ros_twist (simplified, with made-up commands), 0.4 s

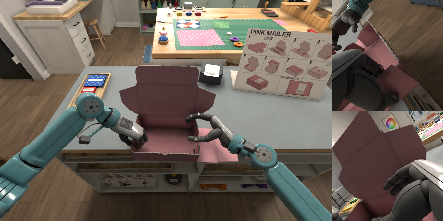R 456 -84 908, 3 98 -17, 99 -1 11, 55, tips 13 11 124, 21 81 126, 2 82 125. L 430 112 836, 0 0 -100, 4 100 0, 3, tips 15 -36 123, 21 -54 124, 5 -54 124. Base. Head 0 48. Camera 159 0 1330, 67 0 -74, 0 -100 0

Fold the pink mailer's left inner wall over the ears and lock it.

right_twist: {linear: {x: 0.000, y: 0.002, z: 0.005}, angular: {x: 0.00, y: 0.00, z: 0.00}}
right_gripper: {position: 0.054}
right_thumb: {thumb_x: 0.003, thumb_y: 0.002, thumb_z: 0.000}
right_index: {index_x: 0.000, index_y: 0.000, index_z: 0.000}
right_middle: {middle_x: 0.004, middle_y: -0.001, middle_z: 0.000}
left_twist: {linear: {x: 0.000, y: 0.000, z: 0.000}, angular: {x: 0.00, y: 0.00, z: 0.00}}
left_gripper: {position: 0.000}
left_thumb: {thumb_x: 0.000, thumb_y: 0.000, thumb_z: 0.000}
left_index: {index_x: 0.000, index_y: 0.000, index_z: 0.000}
left_middle: {middle_x: 0.000, middle_y: 0.003, middle_z: -0.002}
cmd_vel: {linear: {x: 0.000, y: 0.000}, angular: {z: 0.000}}
head: {pan: 0.00, tilt: 0.00}
